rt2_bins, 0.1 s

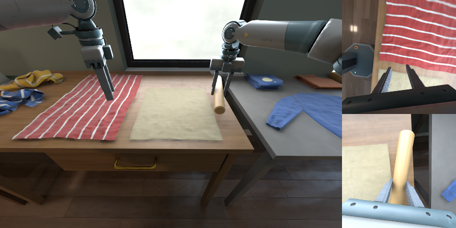R 700 -237 862, 0 0 -100, -24 -97 0, 44. L 561 230 945, 0 0 -100, 95 30 0, 50. Base. Head 0 40. Camera 140 0 1196, 76 0 -65, 0 -100 0

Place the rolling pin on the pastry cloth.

0 125 136 130 128 129 114 188 125 126 127 128 128 116 156 128 128 128 128 128
